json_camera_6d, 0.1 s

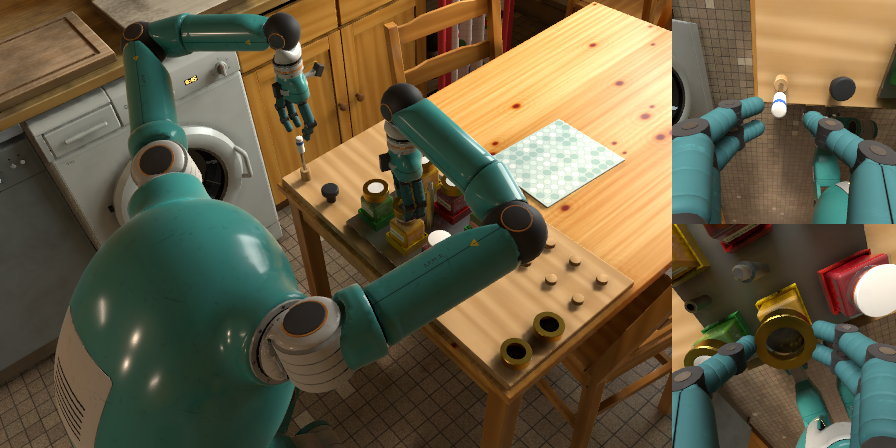R 137 -42 1214, 11 68 72, 25 69 -68, 46, tips 0 -32 145, 12 32 146, -12 31 147. L -80 -210 1364, 10 68 73, 60 54 -59, 34, tips 0 26 145, 12 -25 147, -12 -25 147. Base. Camera 1747, -11 -68 -73
{"right": {"position": [0.137, -0.042, 1.214], "rotation": [0.961, -0.258, 0.095, 0.251, 0.686, -0.683], "gripper": 0.046, "thumb": [0.000, -0.032, 0.145], "index": [0.012, 0.032, 0.146], "middle": [-0.012, 0.031, 0.147]}, "left": {"position": [-0.080, -0.210, 1.364], "rotation": [0.796, -0.492, 0.352, 0.597, 0.543, -0.591], "gripper": 0.034, "thumb": [0.000, 0.026, 0.145], "index": [0.012, -0.025, 0.147], "middle": [-0.012, -0.025, 0.147]}, "base": [0.000, 0.000, 0.000]}

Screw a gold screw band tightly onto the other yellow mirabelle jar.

{"right": {"position": [0.139, -0.034, 1.223], "rotation": [0.962, -0.257, 0.096, 0.251, 0.684, -0.685], "gripper": 0.031, "thumb": [0.000, -0.016, 0.141], "index": [0.012, 0.019, 0.144], "middle": [-0.012, 0.019, 0.144]}, "left": {"position": [-0.080, -0.209, 1.364], "rotation": [0.796, -0.492, 0.352, 0.597, 0.543, -0.591], "gripper": 0.034, "thumb": [0.000, 0.026, 0.145], "index": [0.012, -0.025, 0.147], "middle": [-0.012, -0.025, 0.147]}, "base": [0.000, 0.000, 0.000]}
